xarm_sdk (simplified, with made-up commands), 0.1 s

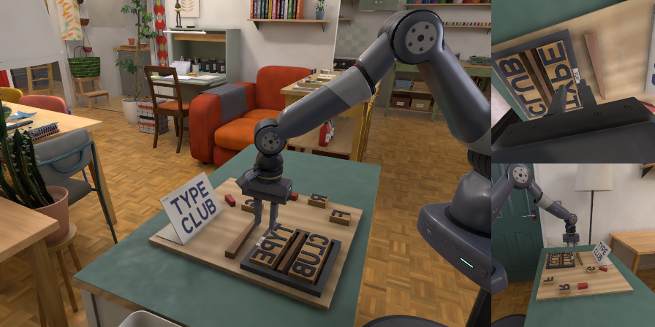R 582 -114 93, 0 0 -100, 79 -61 0, 28. Base. Camera 781 550 540, -20 -90 -39, -98 21 2
arm.set_servo_cartesian([582.3, -114.4, 93.0, 179.9, 0.1, 52.4])
arm.set_gripper_position(215)
base.move(0.0, 0.0, 0.0)

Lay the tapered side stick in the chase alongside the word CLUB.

arm.set_servo_cartesian([617.5, -142.8, 83.0, 179.9, 0.1, 52.9])
